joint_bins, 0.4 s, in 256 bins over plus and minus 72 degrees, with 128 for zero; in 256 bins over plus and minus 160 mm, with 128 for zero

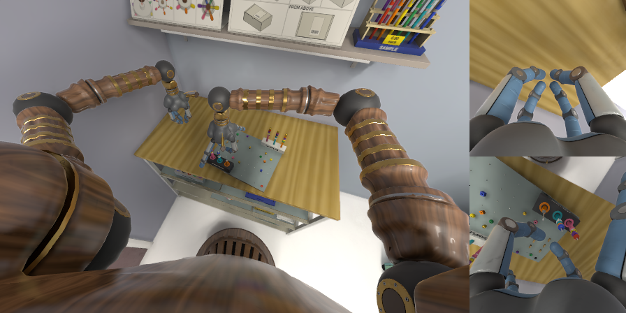R joints 8 83 -96 102 82 -86 35, 541 155 990, 0 0 -100, 51 86 0, 20, tips 0 -20 163, 145 0 158, 0 20 162, -146 0 158. L joints 61 84 -98 89 84 -81 101, 715 444 961, 0 0 -100, -32 -95 0, 19, tips 0 20 179, 20 0 179, 0 -19 179, -19 0 179. Torso joints 388. Base. Camera 106 17 1618, 53 10 -84, 19 -98 0

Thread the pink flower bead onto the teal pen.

133 123 117 122 121 138 69 26 128 128 128 128 128 128 128 128 128 128 128 128 128 128 128 128 128 128 128 25 128 128 128 128 128 128 128 128 128 128 128 128 129 128 128 128
